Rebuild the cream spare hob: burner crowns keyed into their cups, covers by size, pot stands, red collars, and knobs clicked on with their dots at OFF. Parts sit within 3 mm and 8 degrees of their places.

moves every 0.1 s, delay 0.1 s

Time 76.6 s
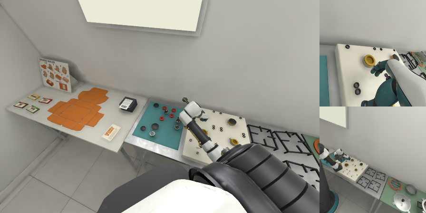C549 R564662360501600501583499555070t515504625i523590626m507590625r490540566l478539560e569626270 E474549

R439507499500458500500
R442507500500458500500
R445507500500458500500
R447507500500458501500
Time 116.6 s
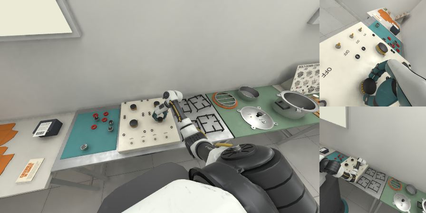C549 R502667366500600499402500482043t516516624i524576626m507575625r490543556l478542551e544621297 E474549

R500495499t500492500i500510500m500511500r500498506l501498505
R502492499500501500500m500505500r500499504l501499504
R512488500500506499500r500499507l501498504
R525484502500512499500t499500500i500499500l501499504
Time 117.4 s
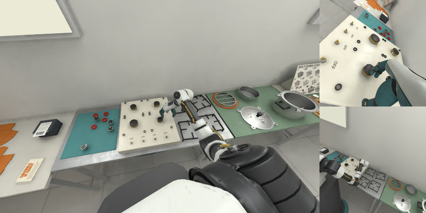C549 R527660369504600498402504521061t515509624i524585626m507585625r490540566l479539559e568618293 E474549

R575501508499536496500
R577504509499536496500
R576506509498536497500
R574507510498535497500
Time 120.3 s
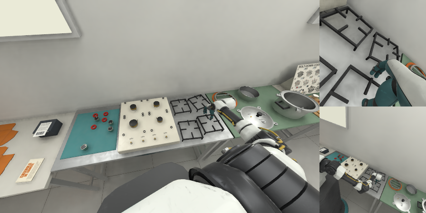C549 R599676379503599484481516597061t515509624i524585626m507585625r490540566l479539559e598599287 E474549

R499506499501500499500
R499503500
R499501500
hold
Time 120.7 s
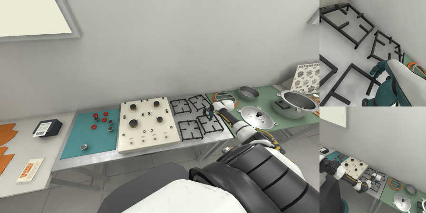C549 R599678379503599485481516597061t515509624i524585626m507585625r490540566l479539559e596601287 E474549

hold
hold
Rt500505500i500496500m499495500
R499497498
Ri500496500m500495500
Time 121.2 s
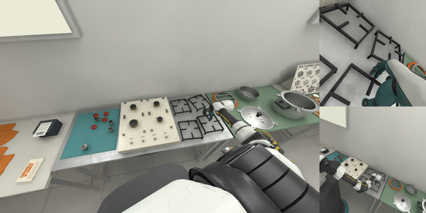C549 R599678379504599485481516597053t515512624i524581626m506581625r490540566l479539559e596601287 E474549

R499497499t500504500i500495500m500495500
Rt500504500i500495500m500495500
Rt500504500i500494500m500495500
Rt500504500i500497500m500500499
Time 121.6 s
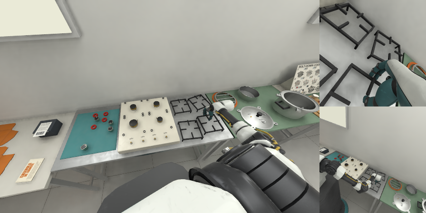C549 R599678379504599485481516597046t515516625i524577626m506577625r490540566l479539559e596601286 E474549

Rt500501500m500499500
Rt501512498i499493498m500494498r500500499l500500499
Rt502523495i498488497m500488497r500500497l500500497
Rt503530492i498484496m499484495
R499496499r500500497
R499494499t502529492i499483497m499484496r500500497l501501498
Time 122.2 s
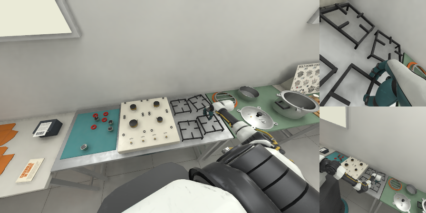C549 R599678379504599485481516597042t515518624i524576625m506576625r490540563l479539557e596601286 E474549

R499492499l501501498
R498488500m500485496r500500497l501501498
R495483500t502530492r500501497l500500498
R490477499
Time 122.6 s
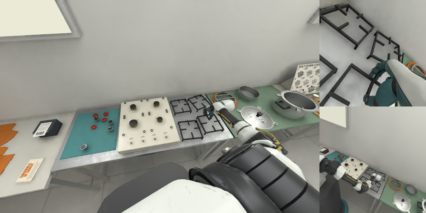C549 R598675379503599485481515597042t515517624i524575625m506575625r490541560l479540554e598599286 E474549

R484471499r500501497l500500498
R476468499
R468469499498501500500
R459474499i498485497r500501499l500501499
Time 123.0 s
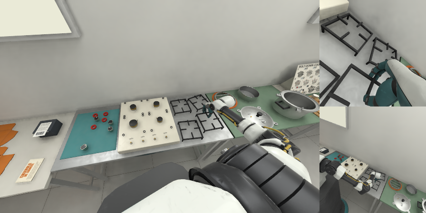C549 R590665379503599485481515597042t515517625i524575625m506575625r490541557l479540552e603593285 E474549

R453477500
R446480500
R442481500
R439483500
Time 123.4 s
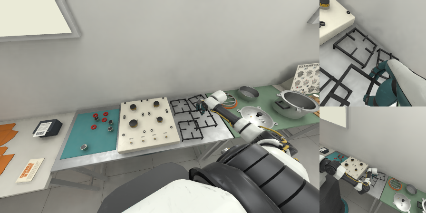C549 R571658379503599484482516597042t515517625i524575625m506575625r490542557l478541551e597601285 E474549

R438484500
R437485500
R438486500498500499500
R439487500
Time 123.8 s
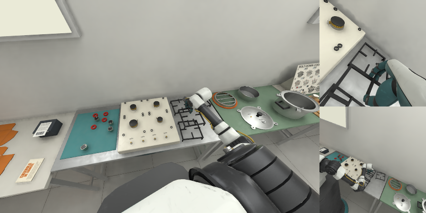C549 R548654379503599484482516597042t515517625i524575625m506575625r490542557l478541551e576616288 E474549

R440488500
R441489500499500500500
R441490500
R441491499
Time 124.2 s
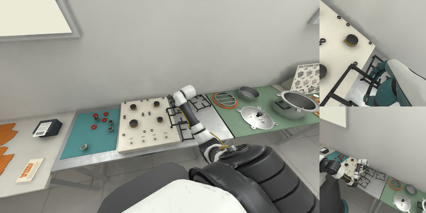C549 R525651379503599483482517597042t515517625i524575625m506575625r490542557l478541551e550624291 E474549

R444493499
R449495499499501500500
R456497499
R467498499498500500500
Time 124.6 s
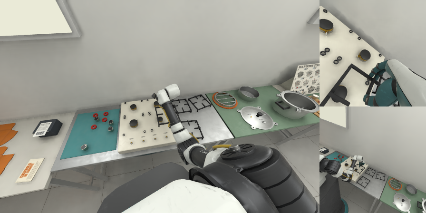C549 R508650379503598483483518597042t515517625i524575625m506575625r490542557l478541551e529624292 E474549

R478499499
R488499499
R495499499
R498498499
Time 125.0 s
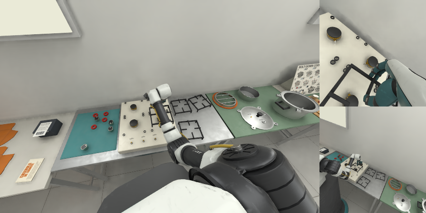C549 R500650379503598482482519597042t515517625i524575625m506575625r490542557l478541551e524622292 E474549

hold
hold
hold
hold
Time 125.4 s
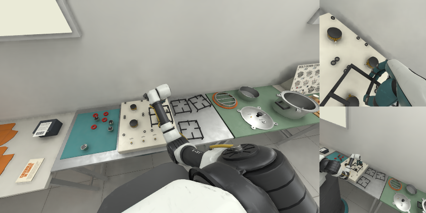C549 R500651379503598482482518597042t515517625i524575625m506575625r490542557l478541551e523622292 E474549

hold
R500497498
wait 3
R500500499
R500505499499500499500
R499510498
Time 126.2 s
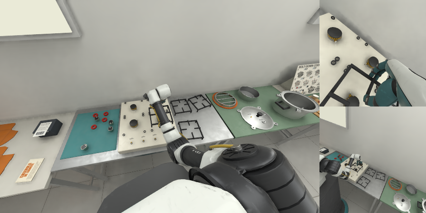C549 R500651379503598482482518597042t515517625i524575625m506575625r490542557l478541551e524623291 E474549

R498513498
R499514499499501500500
R499514499
R500511499
